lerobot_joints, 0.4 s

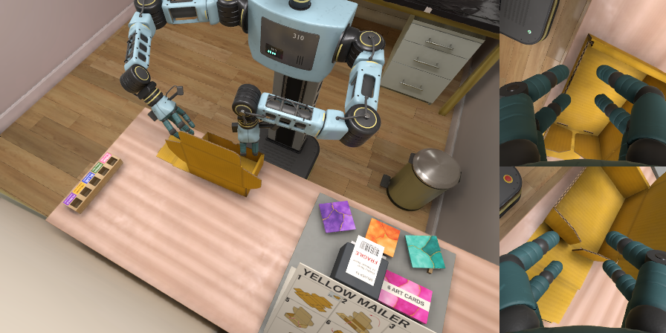R joints 85 68 -88 100 127 -64 -24, 482 -188 112, 4 70 -71, 68 51 53, 47, tips 19 -32 131, 19 32 131, -19 31 131, -19 -32 131. L joints 85 20 -80 98 86 -101 -76, 434 24 100, 0 4 -100, 89 45 2, 27, tips 19 22 131, 19 -22 131, -19 -22 131, -19 22 131. Torso joints 647. Base. Camera 888 258 911, -42 -22 -88, -46 89 0
{"right_j1.pos": 84.5, "right_j2.pos": 68.0, "right_j3.pos": -87.6, "right_j4.pos": 100.2, "right_j5.pos": 126.6, "right_j6.pos": -64.2, "right_j7.pos": -24.2, "right_grip.pos": 42, "right_thumb_x.pos": 18.9, "right_thumb_y.pos": -31.8, "right_thumb_z.pos": 131.5, "right_index_x.pos": 18.6, "right_index_y.pos": 31.5, "right_index_z.pos": 130.9, "right_middle_x.pos": -18.6, "right_middle_y.pos": 31.4, "right_middle_z.pos": 131.3, "right_ring_x.pos": -18.6, "right_ring_y.pos": -32.1, "right_ring_z.pos": 130.7, "left_j1.pos": 84.7, "left_j2.pos": 19.8, "left_j3.pos": -79.7, "left_j4.pos": 97.6, "left_j5.pos": 85.6, "left_j6.pos": -101.3, "left_j7.pos": -76.1, "left_grip.pos": 24, "left_thumb_x.pos": 18.7, "left_thumb_y.pos": 21.7, "left_thumb_z.pos": 131.1, "left_index_x.pos": 18.6, "left_index_y.pos": -21.8, "left_index_z.pos": 130.7, "left_middle_x.pos": -18.6, "left_middle_y.pos": -21.7, "left_middle_z.pos": 131.2, "left_ring_x.pos": -18.6, "left_ring_y.pos": 22.1, "left_ring_z.pos": 130.7, "t1.pos": 646.9, "forward.pos": 0.0, "left.pos": 0.0, "turn_left.pos": 0.0}

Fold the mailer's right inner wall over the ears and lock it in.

{"right_j1.pos": 84.0, "right_j2.pos": 75.6, "right_j3.pos": -90.2, "right_j4.pos": 91.7, "right_j5.pos": 126.8, "right_j6.pos": -75.8, "right_j7.pos": -8.1, "right_grip.pos": 43, "right_thumb_x.pos": 18.9, "right_thumb_y.pos": -32.1, "right_thumb_z.pos": 131.5, "right_index_x.pos": 18.6, "right_index_y.pos": 31.6, "right_index_z.pos": 131.0, "right_middle_x.pos": -18.6, "right_middle_y.pos": 31.6, "right_middle_z.pos": 131.3, "right_ring_x.pos": -18.6, "right_ring_y.pos": -32.6, "right_ring_z.pos": 130.6, "left_j1.pos": 84.5, "left_j2.pos": 17.7, "left_j3.pos": -80.5, "left_j4.pos": 97.1, "left_j5.pos": 85.7, "left_j6.pos": -98.5, "left_j7.pos": -98.1, "left_grip.pos": 25, "left_thumb_x.pos": 18.7, "left_thumb_y.pos": 21.9, "left_thumb_z.pos": 131.1, "left_index_x.pos": 18.6, "left_index_y.pos": -21.4, "left_index_z.pos": 130.7, "left_middle_x.pos": -18.6, "left_middle_y.pos": -22.0, "left_middle_z.pos": 130.6, "left_ring_x.pos": -18.6, "left_ring_y.pos": 22.2, "left_ring_z.pos": 130.7, "t1.pos": 647.4, "forward.pos": 0.0, "left.pos": 0.1, "turn_left.pos": 0.0}
